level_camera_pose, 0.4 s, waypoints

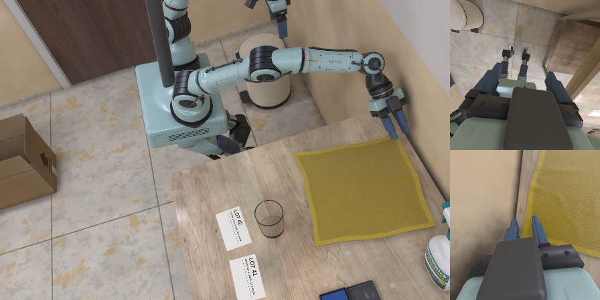R 288 1207 882, 30 74 -60, -89 0 -45, 30. L -30 1100 1313, 0 100 0, 23 0 -97, 94. Camera 1267, -16 79 59, 98 19 0
R572802471530574440411500455030 L493775578500600500523500403094

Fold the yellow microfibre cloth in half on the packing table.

R572812471530574440410500455030
